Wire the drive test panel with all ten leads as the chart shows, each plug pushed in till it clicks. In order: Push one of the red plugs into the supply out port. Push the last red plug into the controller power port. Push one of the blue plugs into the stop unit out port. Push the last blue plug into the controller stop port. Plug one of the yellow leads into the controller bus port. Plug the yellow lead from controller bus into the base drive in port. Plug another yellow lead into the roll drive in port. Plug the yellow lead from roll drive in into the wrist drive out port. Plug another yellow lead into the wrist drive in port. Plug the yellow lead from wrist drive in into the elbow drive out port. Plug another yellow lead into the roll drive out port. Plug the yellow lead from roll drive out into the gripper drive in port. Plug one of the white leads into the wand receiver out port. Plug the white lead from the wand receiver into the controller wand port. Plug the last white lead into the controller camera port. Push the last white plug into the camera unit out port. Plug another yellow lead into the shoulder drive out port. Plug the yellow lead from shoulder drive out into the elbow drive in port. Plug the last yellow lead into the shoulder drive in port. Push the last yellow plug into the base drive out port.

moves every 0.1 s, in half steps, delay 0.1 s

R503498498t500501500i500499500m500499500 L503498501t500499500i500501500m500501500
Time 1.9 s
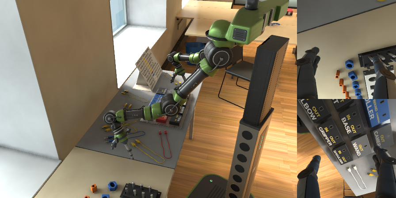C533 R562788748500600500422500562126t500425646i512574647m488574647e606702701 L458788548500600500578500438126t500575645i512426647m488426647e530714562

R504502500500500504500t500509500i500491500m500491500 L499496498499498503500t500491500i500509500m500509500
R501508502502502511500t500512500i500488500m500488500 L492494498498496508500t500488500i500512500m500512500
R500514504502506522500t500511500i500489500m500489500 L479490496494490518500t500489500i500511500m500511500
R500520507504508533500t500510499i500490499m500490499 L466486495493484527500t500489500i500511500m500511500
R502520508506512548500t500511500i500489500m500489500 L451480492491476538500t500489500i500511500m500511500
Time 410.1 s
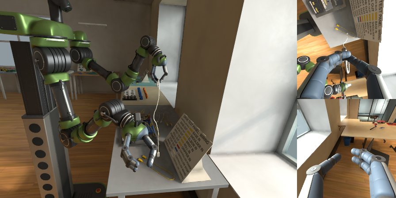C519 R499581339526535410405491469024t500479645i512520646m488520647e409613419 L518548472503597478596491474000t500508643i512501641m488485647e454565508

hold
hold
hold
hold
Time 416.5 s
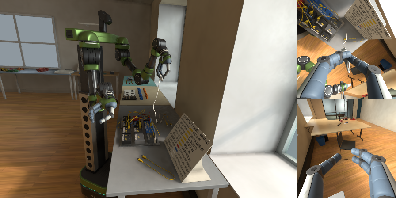C519 R447581403479535409402491519024t500479645i512520646m488520647e406613517 L527548510492597479571491431000t500510644i512502640m488486646e489565573

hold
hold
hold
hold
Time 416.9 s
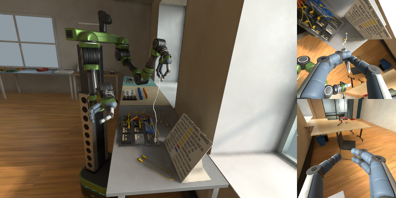C519 R447581403479535409402491519024t500479645i512520646m488520647e406613517 L527548510492597479571491431000t500510644i512502640m488486646e489565573

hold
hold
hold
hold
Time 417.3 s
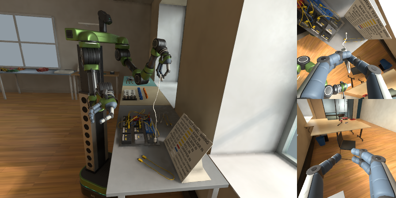C519 R447581403479535409402491519024t500479645i512520646m488520647e406613517 L527548510492597479571491431000t500510644i512502640m488486646e489565573

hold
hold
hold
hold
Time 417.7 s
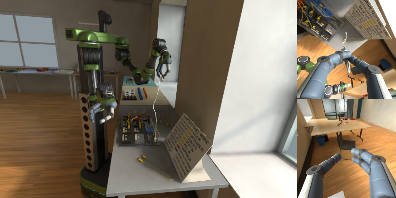C519 R447581403479535409402491519024t500479645i512520646m488520647e406613517 L527548510492597479571491431000t500510644i512502640m488486646e489565573

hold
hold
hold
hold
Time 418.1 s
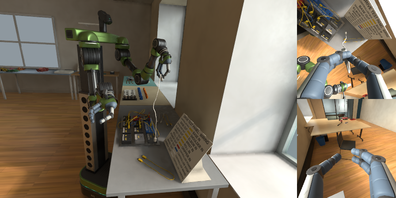C519 R447581403479535409402491519024t500479645i512520646m488520647e406613517 L527548510492597479571491431000t500510644i512502640m488486646e489565573

Lt500482491m500529484
hold
hold
hold
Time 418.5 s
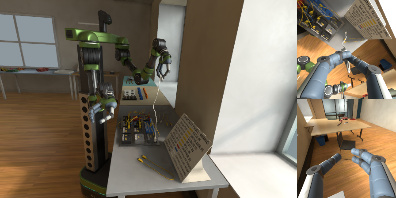C519 R447581403479535409402491519024t500479645i512520646m488520647e406613517 L527548510492597479571491431000t500510644i512502640m488486646e489565573

hold
hold
hold
L491502493498500500500
L484506482496500500500
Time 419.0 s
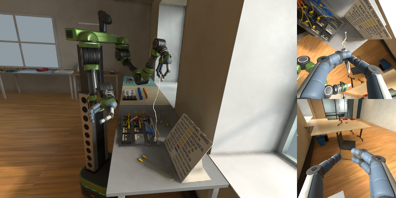C519 R447581403479535409402491519024t500479645i512520646m488520647e406613517 L527548510492597479571491431000t500510644i512502640m488486646e489565573

L469516459492500503500
L457522438488500503500
L442530416487500506500
L433536401483500506500
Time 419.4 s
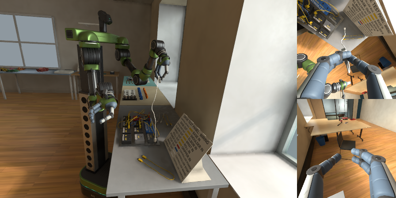C519 R447581403479535409402491519024t500479645i512520646m488520647e406613517 L523550503490596475572490431000t500510644i512502640m488486646e486567572

L426540391481500508500
L423542388481500506500
L421542388479500508500
L421542388479500506500
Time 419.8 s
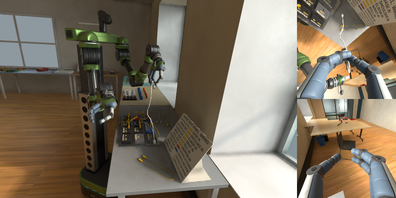C519 R447581403479535409402491519024t500479645i512520646m488520647e406613517 L512557485487593467572486432000t500510644i512502640m488486646e478569568

L423542388479500506500
L423544388479500506500
L426546395481498506500
L432552409481498506500
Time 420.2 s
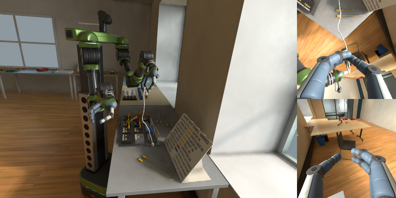C519 R447581403479535409402491519024t500479645i512520646m488520647e406613517 L500563467483589457572482434000t500510644i512502640m488486646e470571565

L445564440483496506500
L461578474485496506500
L477594515488494503500
L491606549492492503500
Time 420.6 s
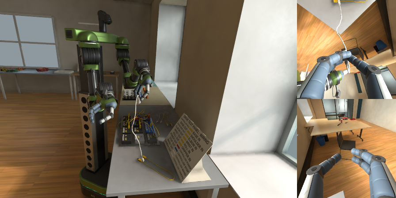C519 R447581403479535409402491519024t500479645i512520646m488520647e406613517 L491574457481584450574479437000t500510644i512502640m488486646e464574565

L500614572492488503500
L505616584494488503500
L506614592494486503500
L505610600494484501500
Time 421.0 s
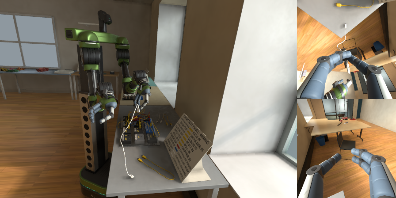C519 R447581403479535409402491519024t500479645i512520646m488520647e406613517 L492592467483582445578477442000t500510644i512502640m488486646e460589577

L504604606494482501500
L504600612492482503500
L505596616492482503500
L505594618492480503500
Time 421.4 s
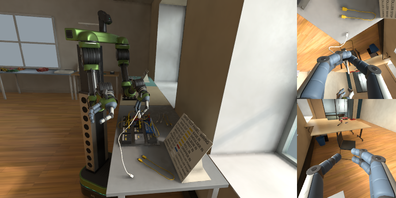C519 R447581403479535409402491519024t500479645i512520646m488520647e406613517 L493608482488580441583476450000t500510644i512502640m488486646e455603594

L503594618492480501500
L503594616492480501500
L503594616492480501500
L503594616492480501500
